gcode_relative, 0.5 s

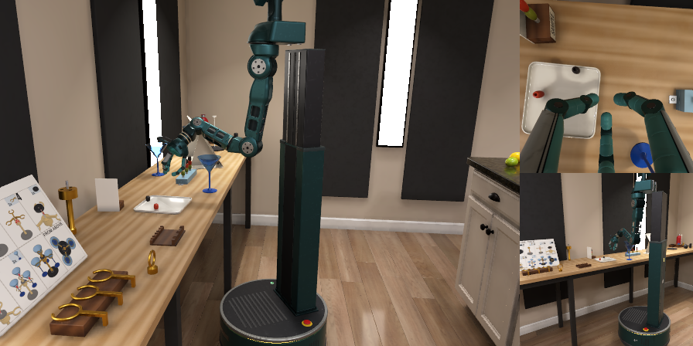R 447 -196 124, 35 -19 -92, -79 -59 -18, 27, tips 0 -22 152, 19 11 153, -19 11 152. Base. Camera 775 1612 593, -38 -89 -25, -92 39 1

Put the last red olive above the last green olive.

G91 G1 X58.9 Y112.6 Z-34.2 A0.6 B-1.3 C14.7 S27.7
